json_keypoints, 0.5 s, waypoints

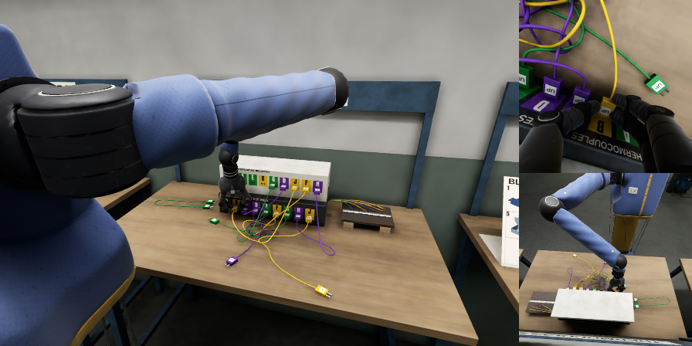R 803 -134 51, 23 3 -97, -34 94 -5, 16, tips 0 -20 174, 15 19 177, -15 18 177. Base. Camera -221 -562 667, 88 27 -38, 29 -96 -2
{"arm": {"points": [775.7, -138.4, 168.3, 808.9, -151.0, 52.2, 796.6, -117.4, 50.6], "thumb": [0.0, -19.8, 174.3], "index": [15.2, 18.9, 177.1], "middle": [-15.2, 17.9, 176.9]}, "base": [0.0, 0.0, 0.000]}

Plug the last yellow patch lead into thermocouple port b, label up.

{"arm": {"points": [776.1, -137.9, 167.6, 810.9, -151.5, 52.0, 798.2, -116.1, 50.1], "thumb": [0.0, -23.0, 175.9], "index": [15.2, 21.9, 177.6], "middle": [-15.2, 22.0, 177.5]}, "base": [0.3, 0.0, 0.001]}
